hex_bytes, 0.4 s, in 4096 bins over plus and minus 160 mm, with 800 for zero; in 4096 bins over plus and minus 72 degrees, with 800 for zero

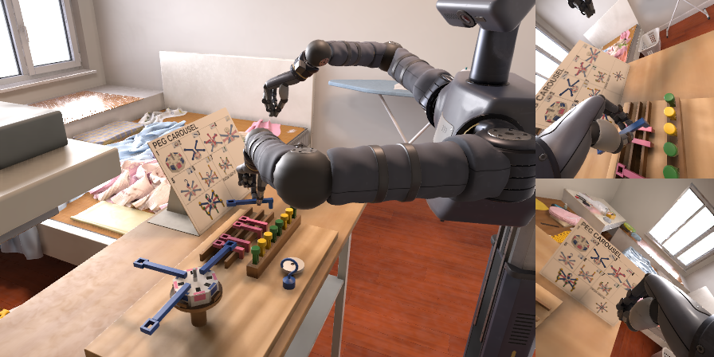R 15 340 1239, -13 99 4, -93 -14 35, 0, tips 14 39 123, 21 48 125, 4 50 125, -12 51 122, -28 53 109. L -26 506 988, -2 100 2, 18 2 -98, 7, tips 15 -36 124, 24 -58 126, 6 -59 125, -10 -41 57, -22 -41 51. Base. Camera 1486, 0 41 91, 100 0 0

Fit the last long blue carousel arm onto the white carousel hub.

800800800800800800FFF80B80C802800800800800800800800800800800800800691B706C68198004B7FFF8008008008008008008008008007F97EE7ED800800800800800800
